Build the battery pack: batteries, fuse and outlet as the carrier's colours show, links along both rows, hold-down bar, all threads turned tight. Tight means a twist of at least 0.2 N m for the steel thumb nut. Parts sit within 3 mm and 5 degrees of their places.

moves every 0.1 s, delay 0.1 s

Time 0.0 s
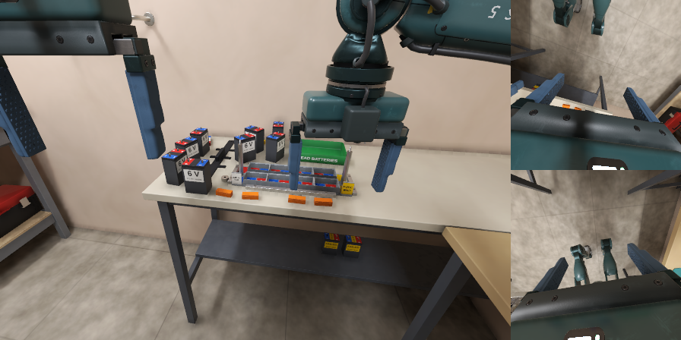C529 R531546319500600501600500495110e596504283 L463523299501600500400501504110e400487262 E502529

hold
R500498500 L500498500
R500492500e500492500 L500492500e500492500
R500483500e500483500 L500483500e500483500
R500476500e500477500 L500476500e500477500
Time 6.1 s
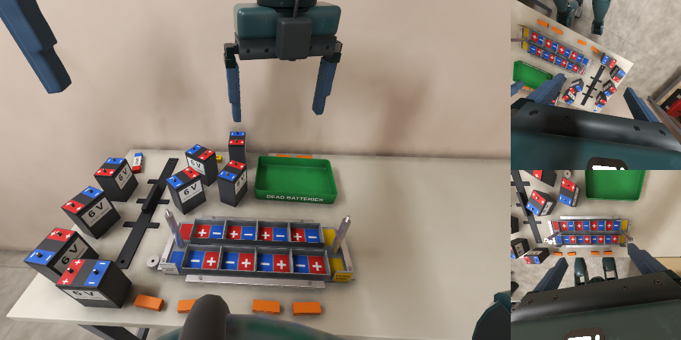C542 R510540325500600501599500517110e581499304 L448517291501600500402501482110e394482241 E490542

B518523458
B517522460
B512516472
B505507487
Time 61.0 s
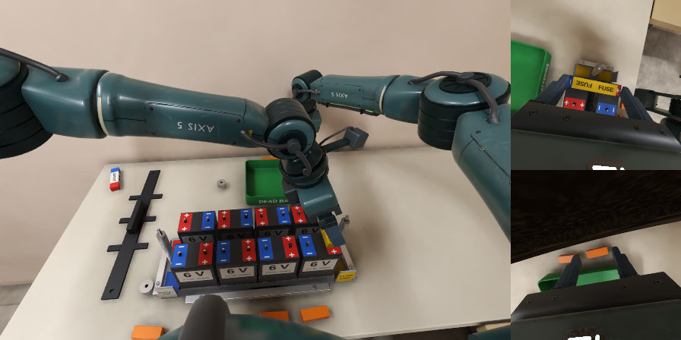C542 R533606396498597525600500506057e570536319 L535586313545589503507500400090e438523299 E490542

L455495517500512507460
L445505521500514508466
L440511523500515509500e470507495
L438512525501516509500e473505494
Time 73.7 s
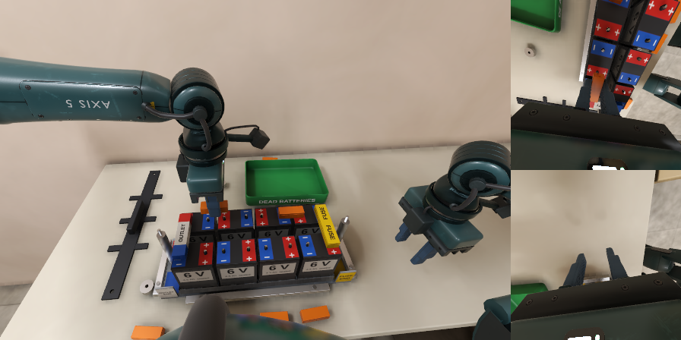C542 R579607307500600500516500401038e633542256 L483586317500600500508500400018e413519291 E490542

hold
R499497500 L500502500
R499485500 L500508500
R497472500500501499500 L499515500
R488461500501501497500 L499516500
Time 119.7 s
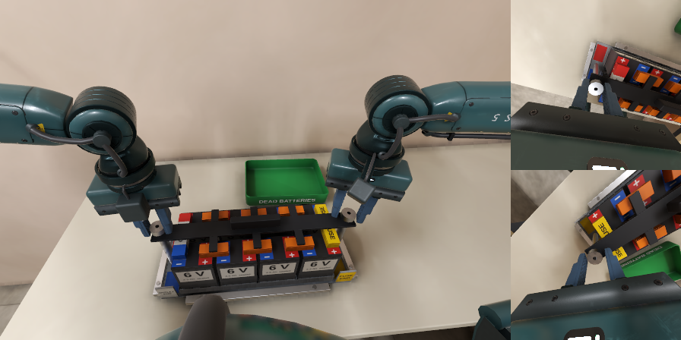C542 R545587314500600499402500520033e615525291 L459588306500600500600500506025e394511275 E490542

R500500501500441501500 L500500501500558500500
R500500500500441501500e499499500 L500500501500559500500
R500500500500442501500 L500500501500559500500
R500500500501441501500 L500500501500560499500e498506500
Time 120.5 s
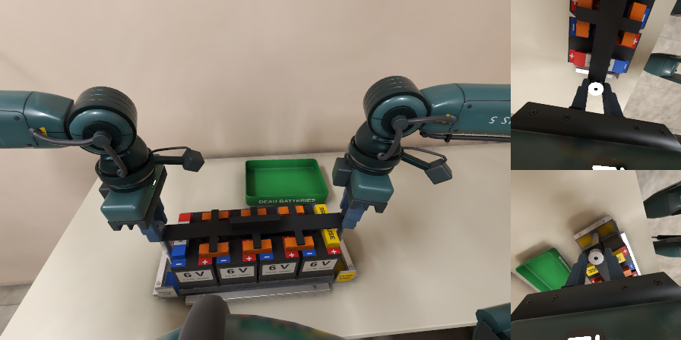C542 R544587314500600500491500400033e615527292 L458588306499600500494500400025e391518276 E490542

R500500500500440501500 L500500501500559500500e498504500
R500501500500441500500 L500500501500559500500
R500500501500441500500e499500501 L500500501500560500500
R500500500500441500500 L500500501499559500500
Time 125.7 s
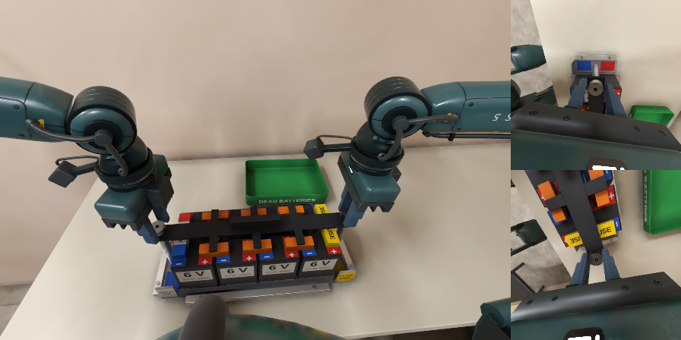C542 R544587314500600499501501600023e615523291 L458588307500600500513500599033e396505274 E490542

hold
hold
R501500499500496500500 L500500501500504500500
R501500499500477500500 L500500501500524500500
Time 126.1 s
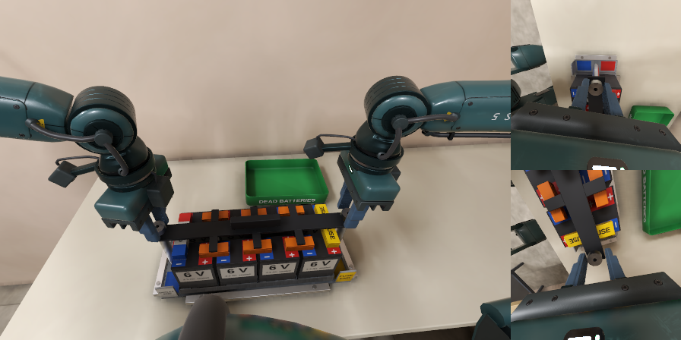C542 R544587314500600499500501600033e615523291 L458588306500600500514500599025e396505274 E490542

R500500500500455500500e501499500 L500500501500545500500
R500500501500444500500 L500500501500556500500
R500500501500441501500 L500500501500558500500e496508501
R500501500500441501500 L500500501500559500500
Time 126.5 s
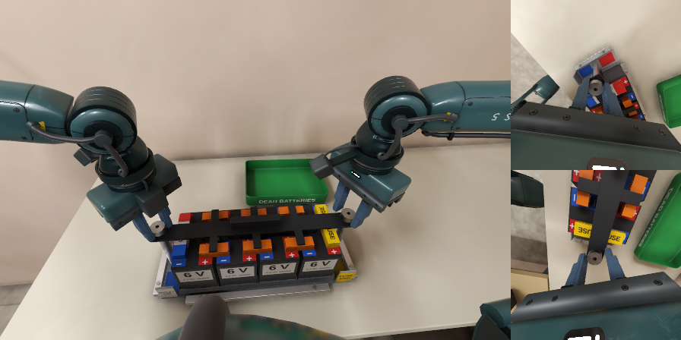C542 R545587314500600499450501586033e615524291 L458588306500600500562500579025e395508275 E490542

R500500500500441501500e500501500 L500500501500560500500
R500500500501441500500 L500500501499559500500
R500500500501441501500 L500500501499558500500e497508502
R500500500500441501500 L500500501500559500500
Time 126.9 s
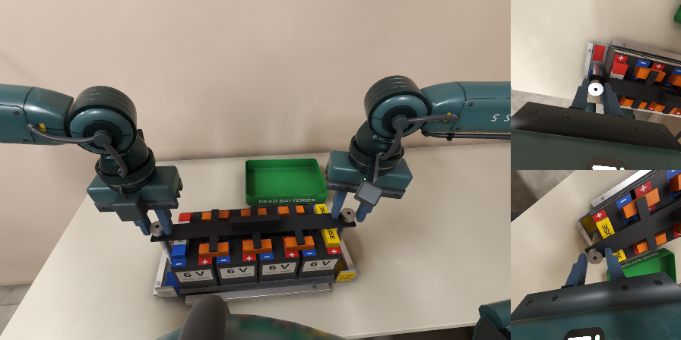C542 R545587314500600500400500509033e615524291 L459588307500600500600500496025e394512276 E490542

R500500500500441500500 L500500501500560500500
R500500500500441500500e499500501 L499500501500559500500e497506500
R500500500500441500500 L499500501500559500500
R500500501500441501500 L499500501500559500500
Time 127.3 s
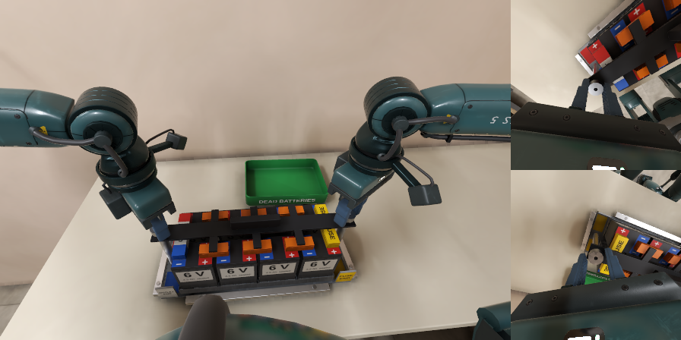C542 R545588314500600500427500432033e615526291 L459588306500600500564500423025e392515276 E490542

R500501500500440501500 L499500501499559500500e498507501
R500500500500441501500 L499500501499559500500
R499500500500441500500e499498501 L499500501499559500500
R499500501500441500500 L499500501500560500500
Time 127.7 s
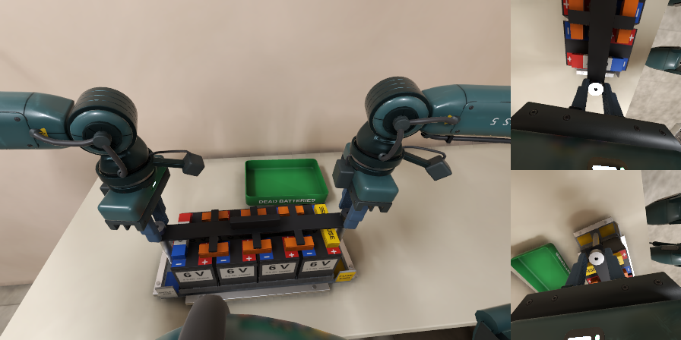C542 R545588314500600500502500400033e616527291 L459588306500600500484500401025e391518277 E490542

R500500501500441501500 L499500501500559500500e498504500
R500500500500441501500 L499500502500558500500
R500500500500441500500 L499500502500559500500
R500500500500441500500 L499500502499559500500e498505500
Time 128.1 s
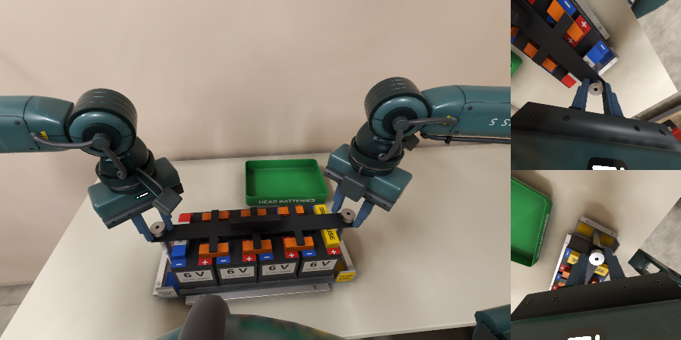C542 R545588314500600500569500428033e616528291 L459588306500600500422500438025e391521277 E490542

R500500500500441500500e500500500 L499500502500559500500
R500500500500440501500 L499500502500559500500
R499500501500441501500 L500500502500559500500
R500501501500441500500e500501500 L500500502500559500500e499503501
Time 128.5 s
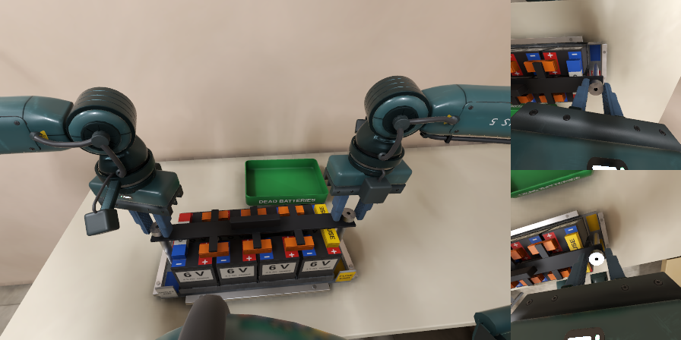C542 R544587314500600500599500515033e616528291 L458588306500600499404500528025e390523277 E490542

R500500500500445500500 L500500502500555500500
R500500500500465500500 L500500502501535500500
R500500500500486500500 L500500502501514500500
hold
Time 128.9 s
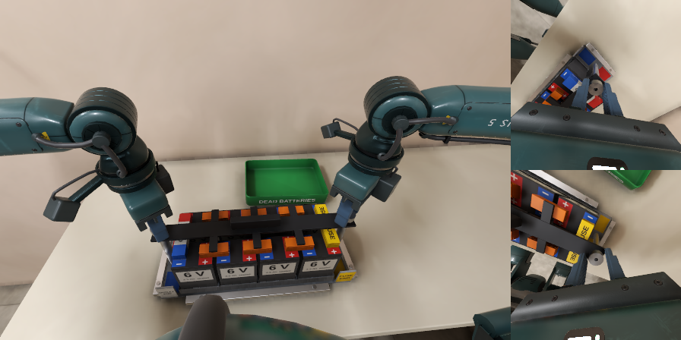C542 R544587314500600500571500570033e616529292 L458588306500600500439500579025e390525277 E490542

hold
R500500501500500500467 L500500502500500500510
L500500502500500500508
hold
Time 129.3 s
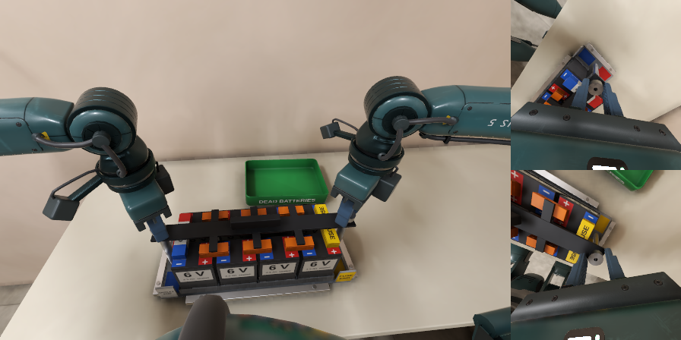C542 R545587314500600500571500571028e616529292 L458588307500600499440500580030e390525277 E490542

hold
R500500500500504500500 L500500499500496500500
R500501500500524500500 L500500500501476500500
R500501500500545500500 L500500500501455500500e500495499
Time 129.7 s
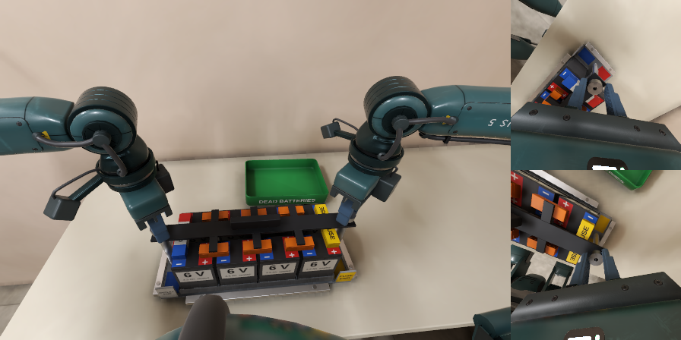C542 R544587314500600499574500567023e616529292 L458588307500600500435500576033e390525277 E490542

R500501500500556499500 L500500500500444500500
R500501500500559499500e500497500 L501500500500441500500
R500501500500559499500 L500500500500440500500e501494499
R499500500500559499500 L500500500500441500500
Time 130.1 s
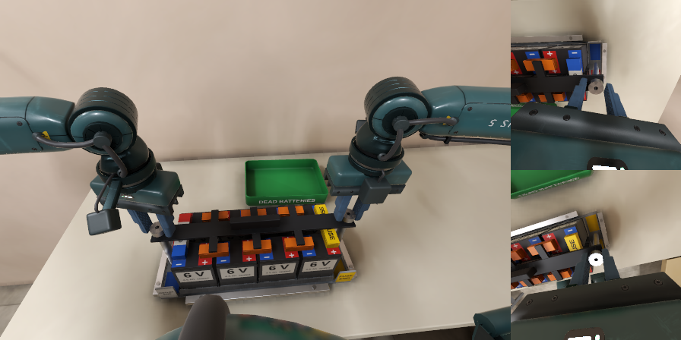C542 R545588314500600500600500494023e616529291 L458588307500600500400500507033e390523277 E490542

R499500500500560499500e499497501 L500500500501441500500
R499500500500559500500 L500500500501442500500
R498500500500559500500 L499500500500441500500e501493499
R498500500500559500500 L499500500500441499500
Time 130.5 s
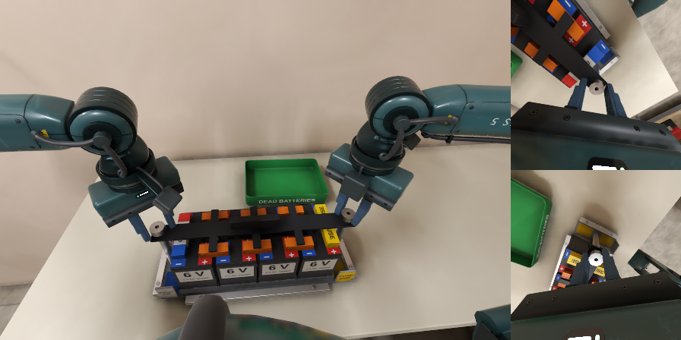C542 R545587314500600500561500421023e616528291 L459588307500600500428500430033e391521277 E490542

R498500501500559500500e497495501 L499500500501441500500
R498500501500559500500 L500501500500441500500
R497500501500559500500 L500500500500441500500e502492499
R497500502500559500500 L499500501500441500500
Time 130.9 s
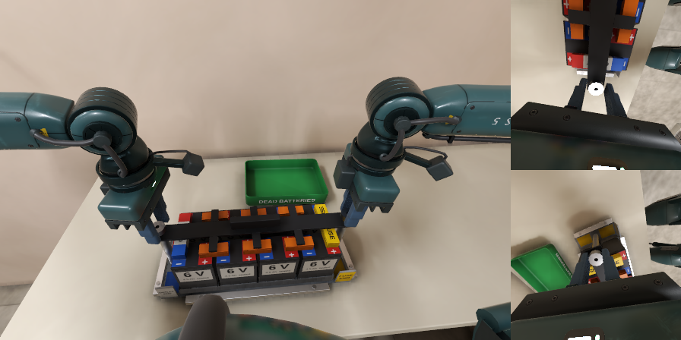C542 R545588314500600500492500400023e616527291 L458588307500600500495500400033e391519277 E490542

R497500502500559500500 L500500500501441500500
R498500502500559500500e498496501 L500501500500441500500e503492499
R498500503500559500500 L500501500500441500500
R498500503501559499500 L500500501500441500500
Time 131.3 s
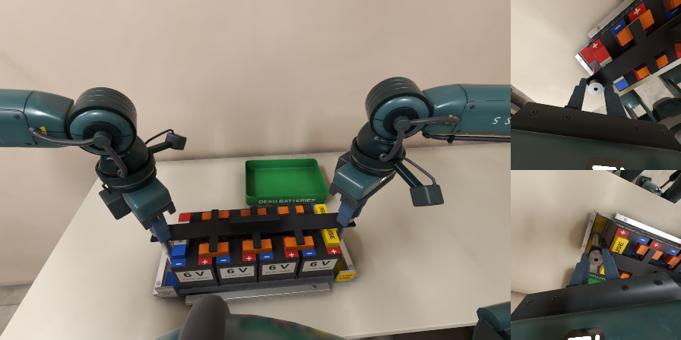C542 R545588314500600499414499448023e616526291 L458588307500600500578500438033e392516276 E490542

R498500503501559499500 L499500501501441500500e504492499
R499500503501560499500 L499500501500440500500
R499500503501559499500e500495500 L500500500500441500500
R499500503501559499500 L500501500500441500500
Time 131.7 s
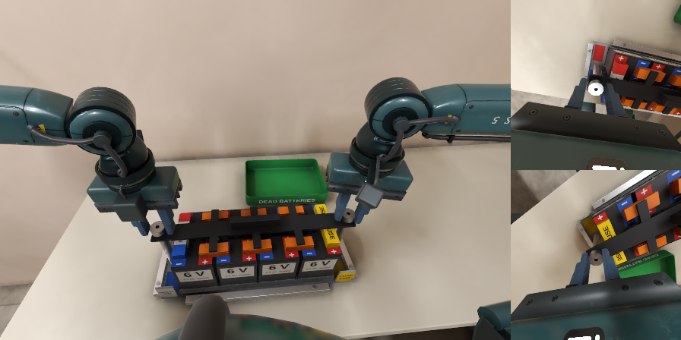C542 R545588314500600499405500530023e616525291 L458588307500600500598500518033e393512276 E490542

R500500503500559499500 L500500500500442500500e506490499
R500500503500559499500 L500500501500441500500
R500500503500559499500e499495500 L500500501500441500500
R500500502500555499500 L500501500500445501500
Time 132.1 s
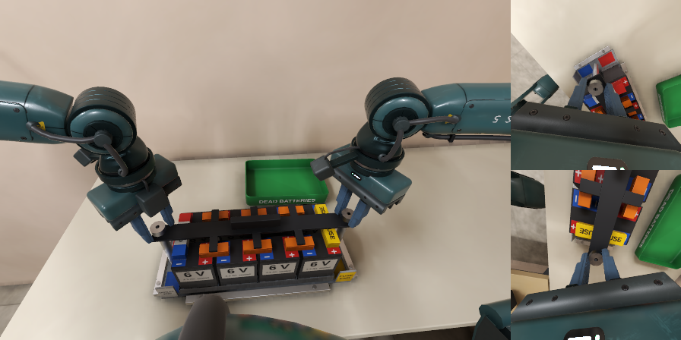C542 R544588314499600499459500591023e616524291 L458588307500600500552500585033e395508275 E490542

R501500502500536499500 L500500500500465501500
R501500502500515499500 L500500500500486500500
hold
L500500500500500500500
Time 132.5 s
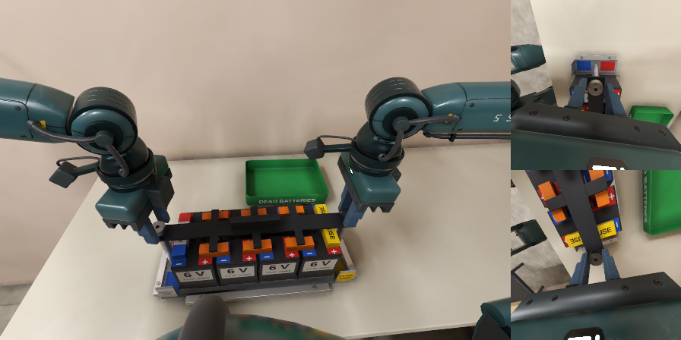C542 R544588314499600500501501600023e615523291 L458588307500600500513500599033e396506275 E490542

hold
R501500502500500499510 L500500501500500500467
hold
hold
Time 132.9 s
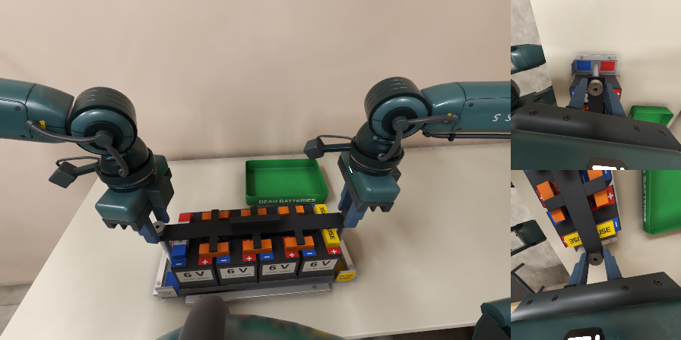C542 R544588314500600500501500600028e615523291 L458588307500600500513500599031e396506275 E490542

R500500500500499500500
R500500500500495500500 L500500501500504500500
R500500500500476500500 L500500501500524500500
R500500500500455500500 L500500501500545500500e497506501
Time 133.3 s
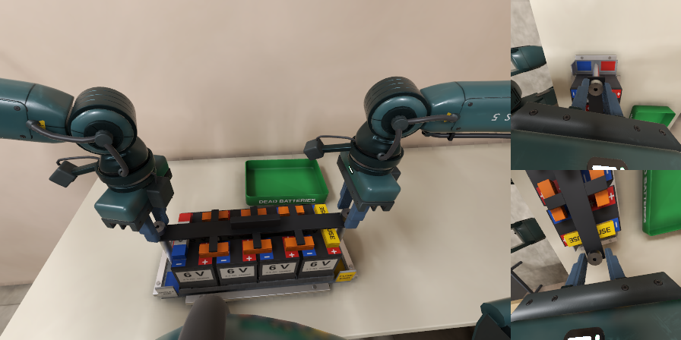C542 R545588314500600500495500600033e615523291 L458588306500600500518500598025e396506275 E490542

R500501500500443501500 L500500501500556500500
R500501500500440501500e502501499 L500500501500559500500
R500500500500440501500 L500500501500559500500
R500499500500440500500 L500500501500560500500
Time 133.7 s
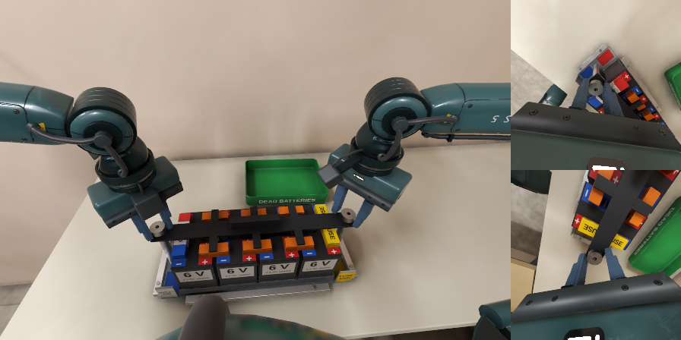C542 R545588314500600500425500566033e615525291 L458588307500600500583500556025e394509275 E490542

R500500500500440500500e500501500 L500500500499560500500e497507501
R500500500500441501500 L500500500499559500500
R500500500500440501500 L500500500499559500500
R500500500500440501500 L500500500500559500500e497507501
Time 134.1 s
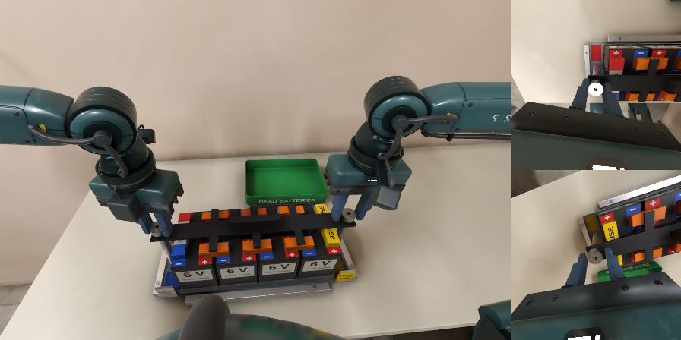C542 R545587314500600499401500486033e615525291 L458588306500600500597500475025e393513276 E490542

R500500500500440500500 L499500501500558500500
R500500500500441500500e500501501 L499500501500558500500
R500500500500440501500 L499500501499559500500
R499500500500440501500e502500499 L499500501499560500500
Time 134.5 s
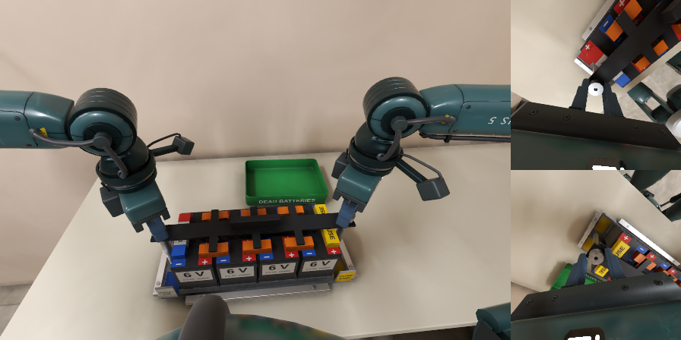C542 R544588314500600499445500416033e615526292 L459588306500600500546500411025e392516276 E490542

R500501500500440501500 L499500501500560500500
R500500501500440501500 L499500501500559500500e498504500
R500500501500440501500 L499500501500559500500
R500500500500440500500e501500500 L499500501500559500500
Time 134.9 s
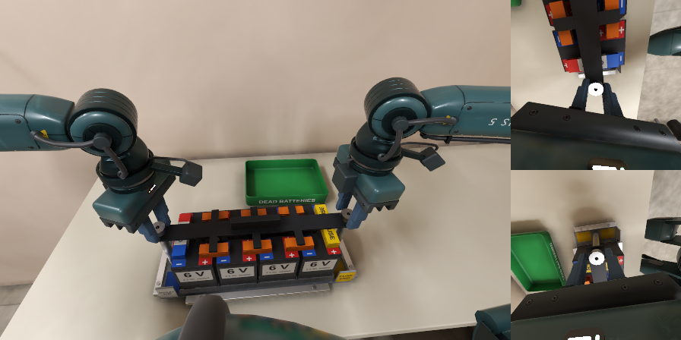C542 R545588314500600499528499404033e616527291 L459588306500600500464500407025e391520277 E490542

R499500500501440500500 L499500502500559500500
R499500500500440501500 L499500502499559500500e500504501
R500500500500440501500 L499500502500559500500
R501501501500445500500e500500500 L499500502500559500500
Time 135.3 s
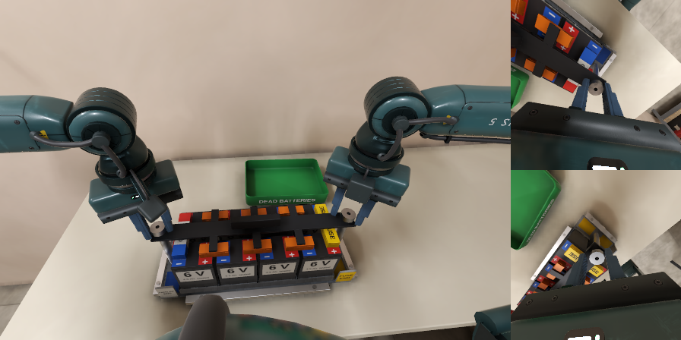C542 R544588314500600499591500459033e616528292 L459588306500600499406500466025e390522277 E490542

R500500501500464500500 L499500502500559500500
L500500502500559500500e500502501
R500500500 L500500502501559500500
R500501500500500500500 L500500502501556500500
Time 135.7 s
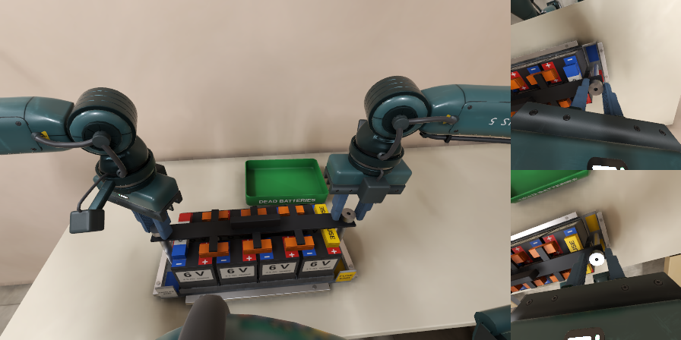C542 R544587314500600500600500500033e616528291 L458588306500600499407500538025e390524277 E490542

L500500502500536500500
hold
hold
R500500500
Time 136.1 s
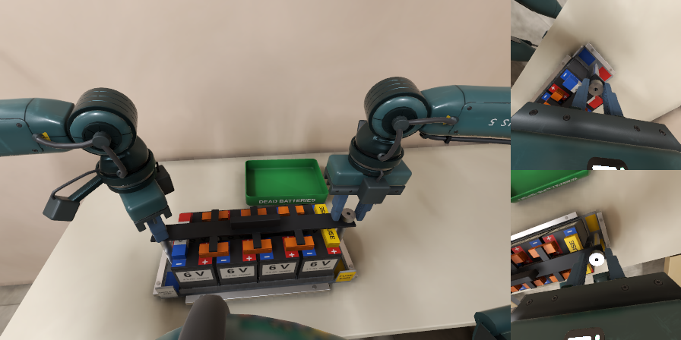C542 R544588314500600500600500500033e616528291 L458588306500600499439500580025e390525277 E490542

R500500500500500500467 L500500502501500500510
L500500502501500500508
hold
hold
R499500500500504500500 L500500499500496500500
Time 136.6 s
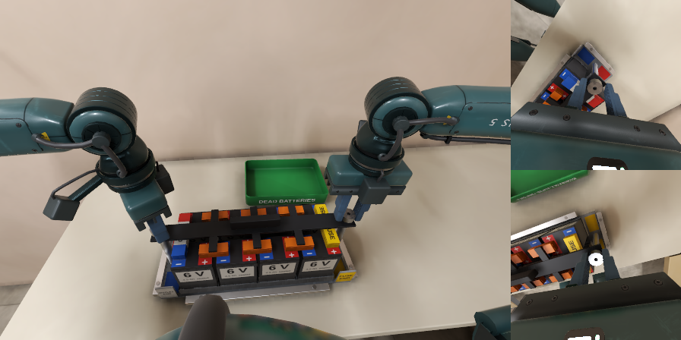C542 R545588314500600500600500500024e616528291 L458588307500600500440500580033e390525277 E490542

R499500500500523500500 L500500499500476500500
R499500500500544500500 L500500500500454500500e500494499
R499500500500556499500 L500500500500442500500
R499500500500558499500e499497501 L500500500500441500500
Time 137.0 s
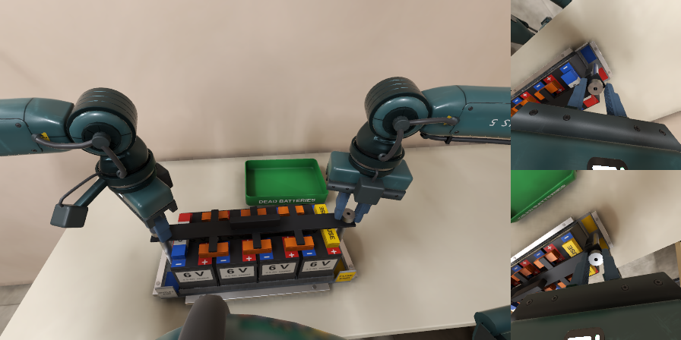C542 R545588314500600500595500469023e616528291 L458588307499600500417500556033e390524277 E490542

R499500501500558499500 L500501500500441499500
R498500501500559500500 L500500500501440500500
R498500501500559500500e499496501 L499500500501440500500e501494498
R498500501500559500500 L500500500500440500500
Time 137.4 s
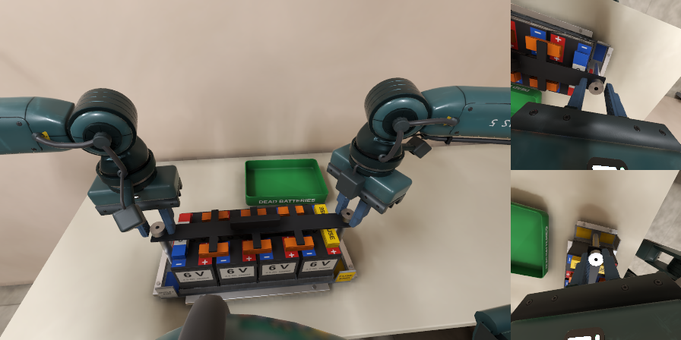C542 R545588314500600500542500409023e616528291 L458588307500600500403500475033e390523277 E490542

R498500501500559500500 L499500500500440499500e501492498
R498500501500558500500 L500500501500440500500
R498500502500559500500 L500500501500440500500
R498500502500559499500e498497502 L500501500500440500500
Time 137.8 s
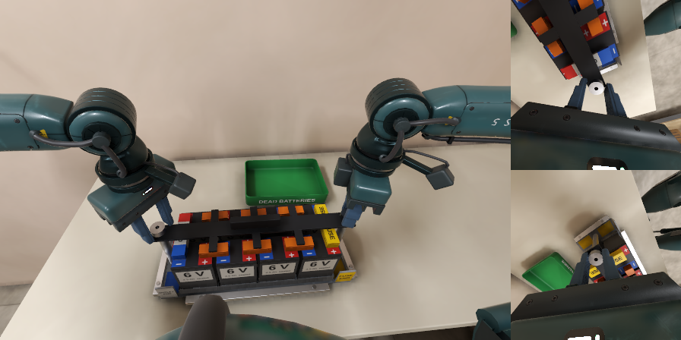C542 R545588314500600500462500408023e616527291 L458588307500600500456500410033e391520277 E490542

R498500502500559499500 L499500500501440500500
R498500502500558500500 L499500500501440500500e502491498
R498500503501559500500 L500500501500440500500
R499500503501559499500e500496500 L500501500500441500500
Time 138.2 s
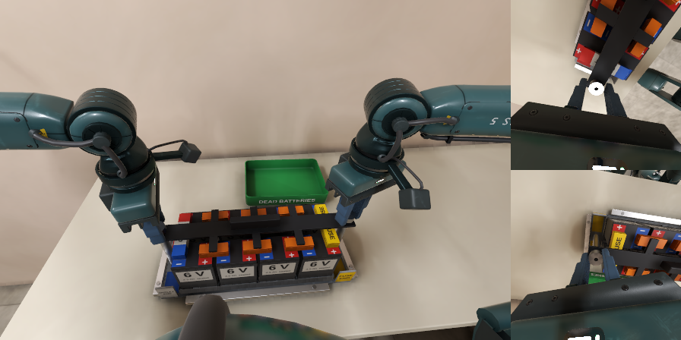C542 R545588314500600499406500466023e616526291 L458588307500600500540500408033e391517276 E490542

R499500503501559499500 L500500500500441500500
R499500503501559499500 L500500500500440500500e504490499
R499500502500559500500 L500500501500441500500
R498500500500555500500e499495500 L500500500501441500500
